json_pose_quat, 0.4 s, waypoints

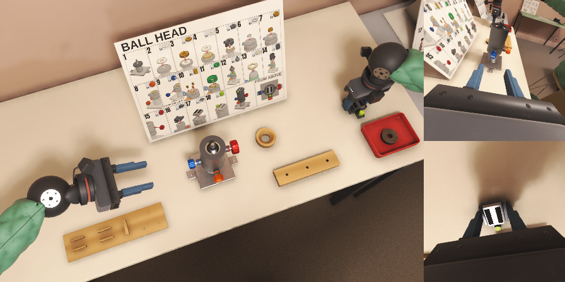R 667 -433 16, 0 0 -100, 8 -100 -1, 51. L 573 189 123, 8 -94 -34, -100 -9 0, 45. Camera 295 99 950, 36 -10 -93, -26 -97 0
{"right": {"position": [0.667, -0.433, 0.016], "rotation": [0.002, -0.999, -0.040, 0.002], "gripper": 0.051}, "left": {"position": [0.573, 0.189, 0.123], "rotation": [0.388, 0.605, -0.552, 0.423], "gripper": 0.045}}

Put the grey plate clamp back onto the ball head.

{"right": {"position": [0.663, -0.406, 0.067], "rotation": [0.002, -0.999, -0.040, 0.001], "gripper": 0.039}, "left": {"position": [0.573, 0.188, 0.123], "rotation": [0.386, 0.607, -0.552, 0.422]}}
